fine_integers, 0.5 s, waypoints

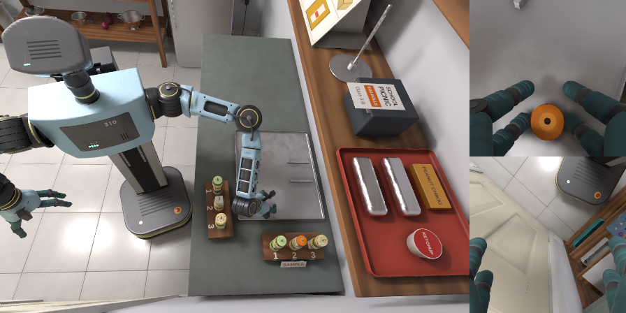R 302 -219 273, 0 0 -100, -39 92 0, 112, tips 19 -66 131, 19 66 131, -19 66 131, -19 -66 131. L 447 513 31, -8 64 -76, 99 12 0, 26, tips 19 21 131, 19 -20 131, -19 -25 131, -19 24 132. Base. Camera 671 181 1027, -43 24 -87, 36 93 8
30189,-21911,27334,6233,-30755,-18,11170,1857,-6587,13115,1857,6574,13120,-1857,6575,13119,-1857,-6573,13120,44744,51340,3083,-16863,-19061,-6198,2566,1853,2147,13083,1857,-2039,13111,-1857,-2460,13134,-1857,2411,13160,0,0,0

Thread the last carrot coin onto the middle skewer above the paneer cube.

30181,-21901,27338,6230,-30743,-15,11170,1857,-6583,13117,1857,6567,13123,-1857,6567,13123,-1857,-6567,13123,44842,51322,10663,-17452,-18652,-6395,2142,1893,1986,12982,1857,-1776,12914,-1857,-1924,12936,-1857,1885,12962,14,-6,-6
